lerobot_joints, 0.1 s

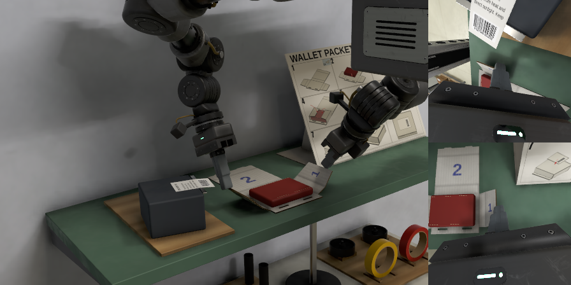R joints 40 19 -94 116 -9 -97 92, 405 -46 57, 63 0 -77, 14 -98 11, 0. L joints 81 18 -119 78 -70 20 56, 451 207 56, -42 0 -91, 91 -6 -42, 0. Torso joints 813. Camera -484 818 505, 81 -51 -30, -55 -84 -5
{"right_j1.pos": 39.8, "right_j2.pos": 19.1, "right_j3.pos": -94.4, "right_j4.pos": 116.0, "right_j5.pos": -8.6, "right_j6.pos": -96.7, "right_j7.pos": 92.3, "right_grip.pos": 0, "left_j1.pos": 81.3, "left_j2.pos": 17.9, "left_j3.pos": -119.3, "left_j4.pos": 77.7, "left_j5.pos": -69.6, "left_j6.pos": 20.0, "left_j7.pos": 56.0, "left_grip.pos": 0, "t1.pos": 813.3}

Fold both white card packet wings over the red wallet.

{"right_j1.pos": 41.0, "right_j2.pos": 20.0, "right_j3.pos": -96.5, "right_j4.pos": 115.3, "right_j5.pos": -9.0, "right_j6.pos": -94.7, "right_j7.pos": 94.8, "right_grip.pos": 0, "left_j1.pos": 80.6, "left_j2.pos": 18.2, "left_j3.pos": -120.2, "left_j4.pos": 76.8, "left_j5.pos": -68.3, "left_j6.pos": 20.1, "left_j7.pos": 54.8, "left_grip.pos": 0, "t1.pos": 813.0}
